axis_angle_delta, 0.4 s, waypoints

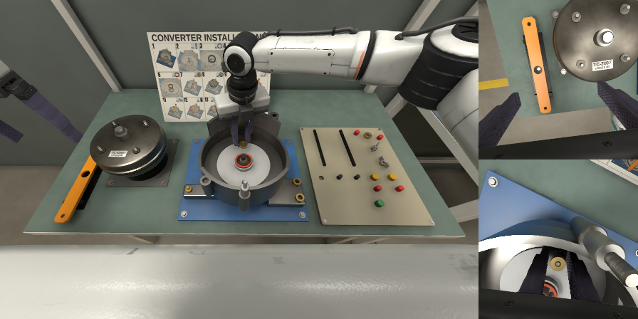R 495 -7 80, 0 0 -100, 28 -96 0, 28. L 399 435 213, 0 0 -100, -1 -100 0, 128. Base. Head 0 57. Camera 140 0 517, 54 0 -84, 0 -100 0

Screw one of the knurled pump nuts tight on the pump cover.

right position: -2.0 -0.8 0.0; rotation: 0.13 0.11 0.99 2.2; gripper: 2.7
left position: -0.1 0.0 0.0
base: 0.0 0.0 0.0
head: 0.1 0.0
